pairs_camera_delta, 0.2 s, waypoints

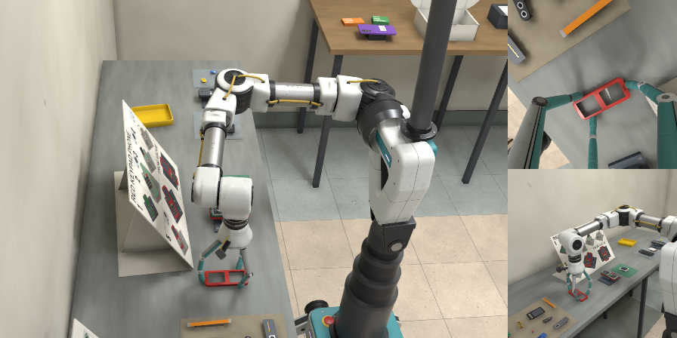R -53 279 1613, -5 76 65, -60 -54 59, 82, tips 0 -28 202, 67 39 198, -30 19 202. Camera 1266, 7 -76 -64

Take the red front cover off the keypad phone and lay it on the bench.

position x=+0 y=+2 z=+1 rotation rx=-0.2 ry=+0.0 rz=+0.1 grip=-15 thumb thumb_x=+0 thumb_y=+6 thumb_z=-1 index index_x=-6 index_y=-4 index_z=+1 middle middle_x=+7 middle_y=-5 middle_z=-1
